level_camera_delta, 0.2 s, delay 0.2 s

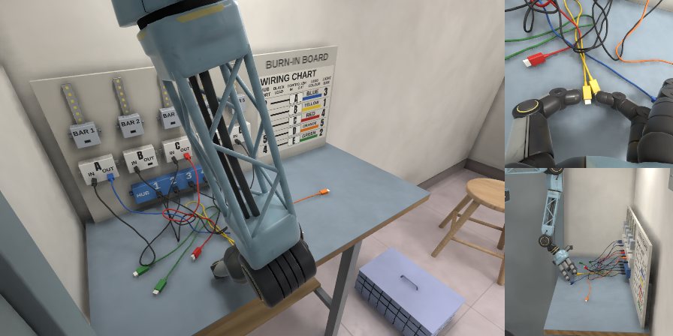R -39 492 422, -23 70 68, 88 -16 46, 21, tips 0 -23 158, 30 125 157, 0 21 160, -30 125 157. Camera 505, -2 51 86, 100 3 0

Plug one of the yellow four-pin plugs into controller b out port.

R500503500500500500499t500500500i500500500m500500500r500500499
